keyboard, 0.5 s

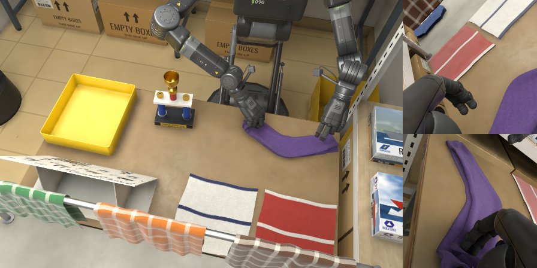R 214 1156 796, 3 100 -3, 76 -4 -65, 19, tips 15 28 124, 23 62 125, 7 61 125, -10 40 66, -22 39 60. L 435 1046 692, 0 100 0, 41 0 91, 44, tips 15 -17 124, 24 -76 125, 6 -76 125, -10 -40 66, -21 -39 59. Base. Camera 1173, 1 84 54, 100 -1 0

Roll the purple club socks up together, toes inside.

R> d3 f1 s2 x19 thumb 0 7 0 index 0 -6 1 middle 0 -7 0
